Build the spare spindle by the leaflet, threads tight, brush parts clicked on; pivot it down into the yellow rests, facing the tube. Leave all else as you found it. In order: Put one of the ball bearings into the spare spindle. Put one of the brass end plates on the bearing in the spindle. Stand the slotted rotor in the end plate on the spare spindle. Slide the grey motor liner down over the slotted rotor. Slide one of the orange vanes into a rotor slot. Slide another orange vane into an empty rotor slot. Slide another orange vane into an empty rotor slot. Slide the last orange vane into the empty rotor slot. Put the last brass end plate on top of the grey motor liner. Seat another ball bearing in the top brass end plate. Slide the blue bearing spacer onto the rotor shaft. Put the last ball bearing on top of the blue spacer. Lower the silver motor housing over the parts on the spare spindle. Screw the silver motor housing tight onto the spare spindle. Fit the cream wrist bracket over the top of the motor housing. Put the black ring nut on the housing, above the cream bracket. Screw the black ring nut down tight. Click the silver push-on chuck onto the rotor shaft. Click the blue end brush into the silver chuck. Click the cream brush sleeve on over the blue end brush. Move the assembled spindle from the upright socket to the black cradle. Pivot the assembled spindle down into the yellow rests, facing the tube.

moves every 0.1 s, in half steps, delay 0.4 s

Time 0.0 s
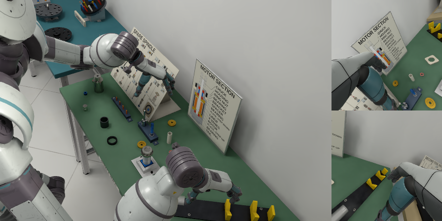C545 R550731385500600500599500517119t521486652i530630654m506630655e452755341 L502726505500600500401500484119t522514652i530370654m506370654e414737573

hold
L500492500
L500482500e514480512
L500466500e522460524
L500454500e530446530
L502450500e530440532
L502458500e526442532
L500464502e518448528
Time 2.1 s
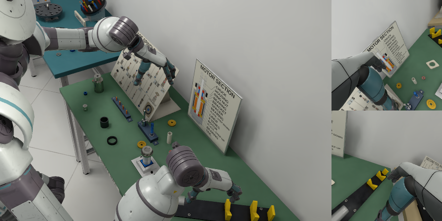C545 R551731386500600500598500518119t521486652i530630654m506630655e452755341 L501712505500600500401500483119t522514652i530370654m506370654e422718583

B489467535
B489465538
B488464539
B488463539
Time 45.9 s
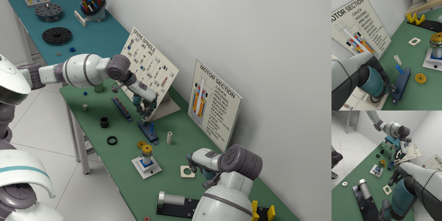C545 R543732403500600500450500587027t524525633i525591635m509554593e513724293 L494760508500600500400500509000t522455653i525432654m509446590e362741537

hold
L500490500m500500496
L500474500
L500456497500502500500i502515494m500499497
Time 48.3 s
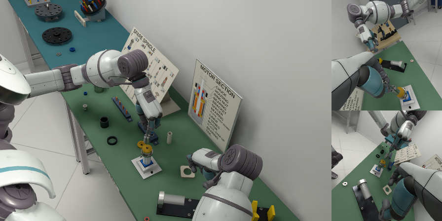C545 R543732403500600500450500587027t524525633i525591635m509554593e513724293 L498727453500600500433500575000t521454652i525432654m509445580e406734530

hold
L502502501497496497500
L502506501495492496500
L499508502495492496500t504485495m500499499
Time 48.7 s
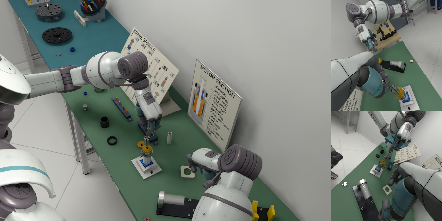C545 R543731403500600500450500587027t524525633i525591635m509554593e513724293 L498728453500600499434501575000t521454652i525432654m509445580e405735529

L499506502497494497500
hold
L500500500498498499500
hold
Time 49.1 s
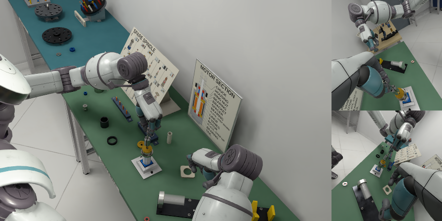C545 R543732403500600500450500587027t524525633i525591635m509554593e513724293 L498729453502600497432503573000t521454652i525432654m509445580e404736529

hold
hold
L500502500500502500500
L500506500500504500500
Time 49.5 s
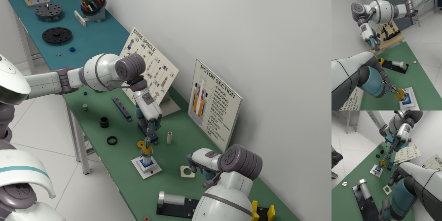C545 R543732403500600500450500587027t524525633i525591635m509554593e513724293 L498729453503600495429506571000t522454653i525432654m509444579e401738529

L500506500
L500504500
L500504500
L500504500
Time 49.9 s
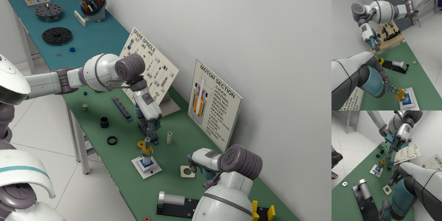C545 R543732403500600500450500587027t524525633i525591635m509554593e513724293 L498730453503600495430506571000t522454653i525432654m509444579e401738529

L500506500
L500510500
L500510500
L500508500
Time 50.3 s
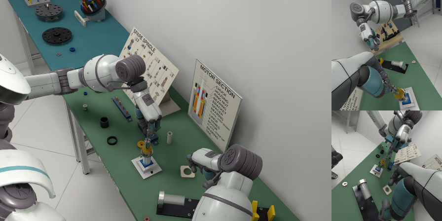C545 R543732403500600500450500587027t524525633i525591635m509554593e513724293 L498731453503600495431506572000t522454653i525432654m509444579e401739529

L500506500
L500504500
L500504500
L500504500
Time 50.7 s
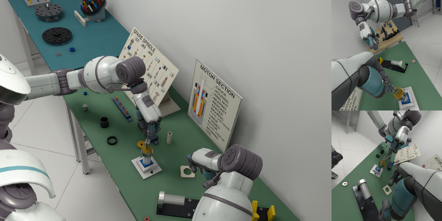C545 R543732403500600500450500587027t524525633i525591635m509554593e513724293 L498733453503600495431506572000t522454653i525432654m509444579e400740529

L500500500
hold
hold
hold
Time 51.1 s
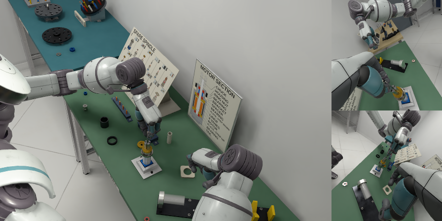C545 R543731403500600500450500587027t524525633i525591635m509554593e513724293 L498734453503600495431506572000t522454653i525432654m509444579e400740529

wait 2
Lt503487496i502513495
Lt501494498i501506498
Lt500501500i500499500
L500500500
hold
Lt500501500i500499500
Lt501502500i500498500
Lt500506500i499493500m500501502
Lt500510500i498490500m500499505
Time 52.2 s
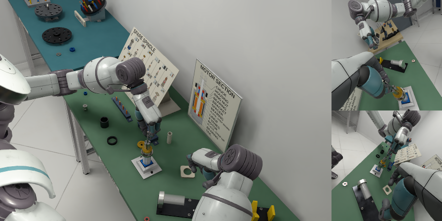C545 R543732403500600500450500587027t524525633i525591635m509554593e513724293 L498734453503600495431506572000t521456653i524429655m509444579e400740529

Lt500512500i498488500m500500506
Lt500512500i498488500m500503507
Lt500512500i499488500m500502508
Lt500512500i499488500
Li499491500m500499504
Lm500500503
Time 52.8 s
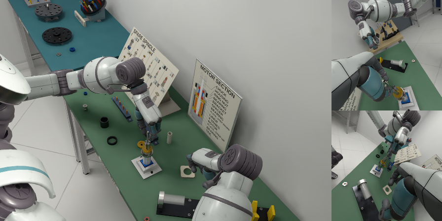C545 R543732403500600500450500587027t524525633i525591635m509554593e513724293 L498734453503600495431506572013t521465653i523420655m509444583e400740529

hold
hold
L500498500
hold
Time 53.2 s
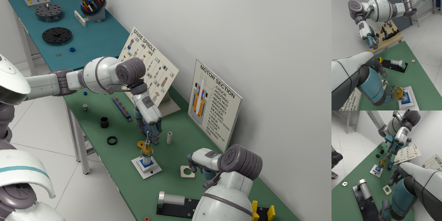C545 R543732403500600500450500587027t524525633i525591635m509554593e513724293 L498734453503600495431506572033t521479653i522406655m509446591e400740529

hold
L500498500
L500486500
L500468500
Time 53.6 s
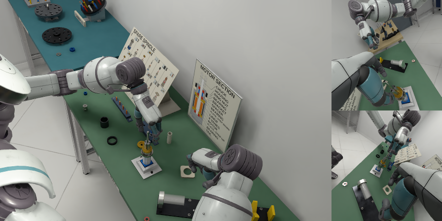C545 R543732403500600500450500587027t524525633i525591635m509554593e513724293 L498734453503600495431506572035t521481653i521404655m509446593e400740529

L499456502
L496452505
L484462516500498500500
L469478531499492502500
L447498552497486503500
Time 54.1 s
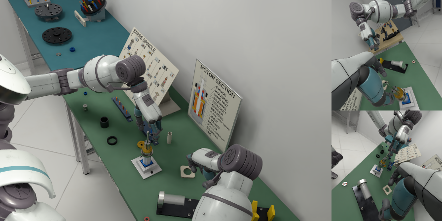C545 R543732403500600500450500587027t524525633i525591635m509554593e513724293 L498730453503600495431506572035t521481653i521404655m509446593e401738529

L428514568496478505500
L417530579496472505500
L413540583495466506500
L413548583495462506500
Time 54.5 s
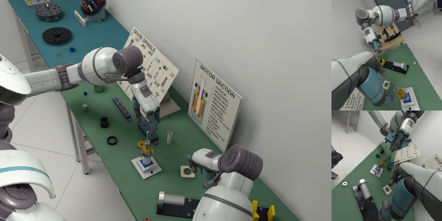C545 R543732402500600500450500587027t524525633i525591635m509554593e513724293 L495723456503600495429506570035t521481653i521404655m509446593e400734532

L415554580495460506500
L419556576494462508500
L424558570495464506500
L431560565495466506500
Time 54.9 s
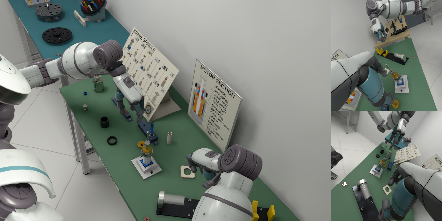C545 R543731403500600501450499587027t524525633i525591635m509554593e513724293 L478728472502600492416505554035t521481653i521404655m509446593e372735539

L437558557496470505500
L445558553496472505500
L450560547497476503500
L454564543497478503500
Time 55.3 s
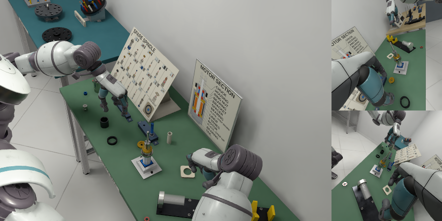C545 R543731403500600501450499587027t524525633i525591635m509554593e513724293 L461740489500599488404504528035t521481653i521404655m509446593e337729541

L459566536497480503500e440434491
L470564530499484502500e458458491
L481556520499490502500e477480494
L490542510
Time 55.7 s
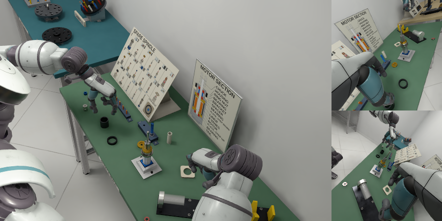C545 R543731403500600501450499587027t524525633i525591635m509554593e513724293 L448753500500599484400501507035t521481653i521404655m509446593e312715539

L496528505
L499512502
hold
hold
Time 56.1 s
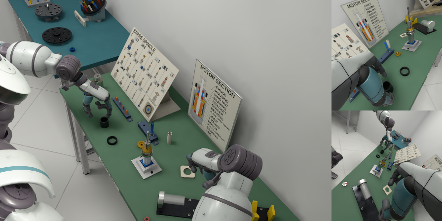C545 R543731403500600500450500587027t524525633i525591635m509554593e513724293 L442766506501598482400500495035t521481653i521404655m509446593e303705537

hold
L506502502
L513504506
L518506510
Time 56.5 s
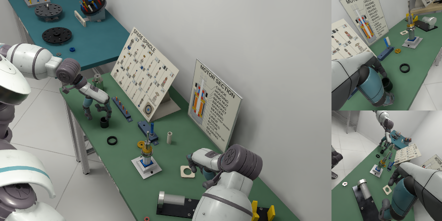C545 R543731403500600500450500587027t524525633i525591635m509554593e513724293 L441770507500598482400499495035t521481653i521404655m509446593e302706537

L517506511
L516508508
L513512506
L509514505501500498500
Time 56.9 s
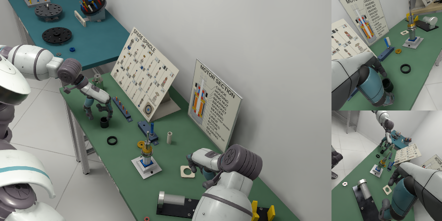C545 R543731403500600500450500587027t524525633i525591635m509554593e513724293 L443770508500598482400499495035t521481653i521404655m509446593e303709536

L505516504
L502520501
L500522500
L500518500
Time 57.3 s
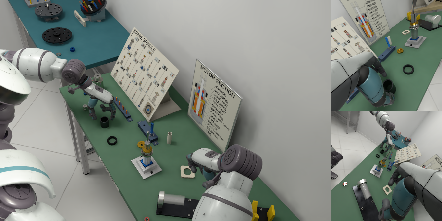C545 R543732403500600500450500587027t524525633i525591635m509554593e513724293 L446773510501598482400500495035t521481653i521404655m509446593e306717535

L500512500
hold
hold
hold
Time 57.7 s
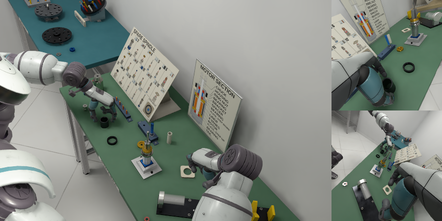C545 R543731403500600500450500587027t524525633i525591635m509554593e513724293 L446776510501598483400500495035t521481653i521404655m509446593e306719535

Lt500496500i500504500
Lt500495500i500505500
Li501505500
Lt500496500i501505500
Lt500497500i501505500
Lt500497500i500505500
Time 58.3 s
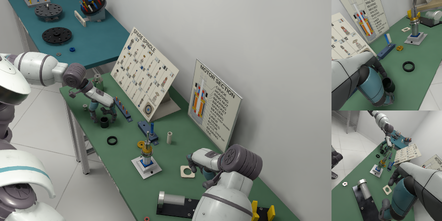C545 R543732403500600500450500587027t524525633i525591635m509554593e513724293 L446777510501598483400500495033t521479653i521405655m509446593e306720534

Lt500497500i500505500
Lt500497500i500505500
Lt500497500i500501500
Lt500501500i500499500
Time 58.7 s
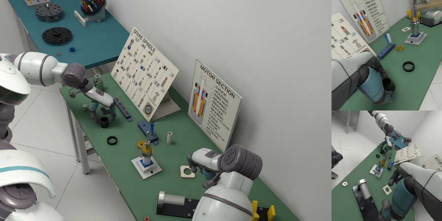C545 R543732403500600500450500587027t524525633i525591635m509554593e513724293 L446777510501598483400500495024t521474653i523412655m509446593e306720534

Lt500496500i501506499m500500499
Lt501491499i502512498m500500496
Lt501486497i502515496
Lm500500496
Lt501485497i502514497m500500496
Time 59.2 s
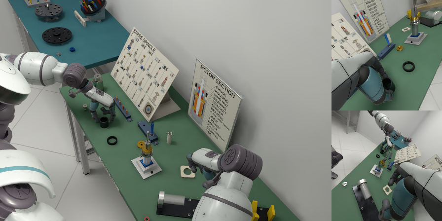C545 R543731403500600500450500587027t524525633i525591635m509554593e513724293 L446777510501598483400500495022t521473653i522414655m509446593e306720534

Lm500500496
L500500500m500500496
Lm500500496
hold
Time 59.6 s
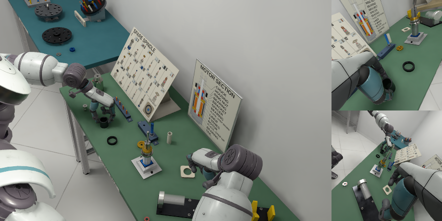C545 R543732403500600500450500587027t524525633i525591635m509554593e513724293 L446777510501598483400500495019t521471653i523417654m509446588e306720534

L501492498m500500496
L503476497
L512454489
L526432472500504500500t502486497m500499498
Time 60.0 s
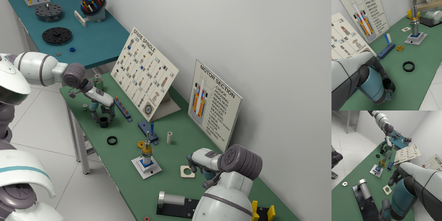C545 R543731403500600500450500587027t524525633i525591635m509554593e513724293 L446777510501598483400500495019t521471653i523417655m509446583e306720534

L541420456500506500500
L553416445500508500500
L562414437500510500500
L566416433500512500500
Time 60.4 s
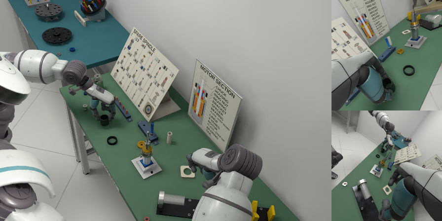C545 R543731403500600500450500587027t524525633i525591635m509554593e513724293 L448771508501599483400500495019t521471653i523417655m509446580e307719535

L568416427500512500500
L571418424500512500500
L575418422499512502500
L576420420497514500500
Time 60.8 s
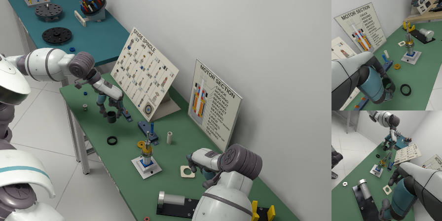C545 R543731403500600500450500587027t524525633i525591635m509554593e513724293 L460753496500599483400500502019t521471653i523417655m509445579e324730537

L578424419498514499500
L578430419498512499500
L572438422500510500500
L563450430500508500500
